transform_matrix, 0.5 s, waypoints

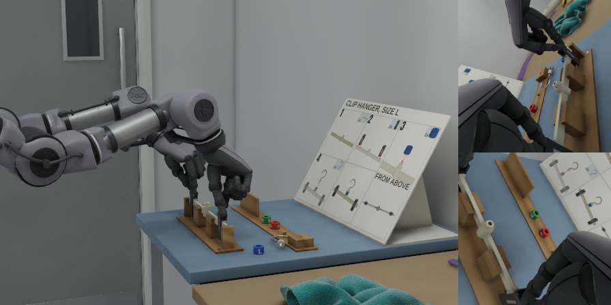R 700 -187 899, -14 -19 -97, 95 26 -19, 0, tips 11 40 124, 20 45 123, 5 44 68, -12 41 61, -27 38 55. L 733 17 900, 31 -12 -94, -36 90 -23, 0, tips 12 -45 123, 21 -51 125, 5 -44 66, -12 -42 59, -27 -39 53. Base. Camera 13 -1392 1263, 49 85 -17, 86 -50 0
right matrix: -0.288 0.947 -0.143 0.700 0.947 0.259 -0.188 -0.187 -0.141 -0.189 -0.972 0.899; gripper: 0.000; thumb: 0.011 0.040 0.124; index: 0.020 0.045 0.123; middle: 0.005 0.044 0.068; ring: -0.012 0.041 0.061; little: -0.027 0.038 0.055
left matrix: -0.880 -0.360 0.311 0.733 -0.412 0.904 -0.118 0.017 -0.238 -0.232 -0.943 0.900; gripper: 0.000; thumb: 0.012 -0.045 0.123; index: 0.021 -0.051 0.125; middle: 0.005 -0.044 0.066; ring: -0.012 -0.042 0.059; little: -0.027 -0.039 0.053
base: 0.000 0.000 0.000

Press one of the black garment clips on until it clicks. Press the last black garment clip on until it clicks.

right matrix: -0.291 0.944 -0.157 0.690 0.947 0.261 -0.186 -0.187 -0.135 -0.203 -0.970 0.879; thumb: 0.015 0.050 0.122; index: 0.020 0.042 0.122; middle: 0.005 0.044 0.069; ring: -0.011 0.041 0.061
left matrix: -0.886 -0.357 0.295 0.725 -0.405 0.906 -0.120 0.018 -0.225 -0.226 -0.948 0.879; thumb: 0.016 -0.057 0.119; index: 0.020 -0.039 0.119; middle: 0.005 -0.045 0.063; ring: -0.012 -0.043 0.056; little: -0.028 -0.040 0.051
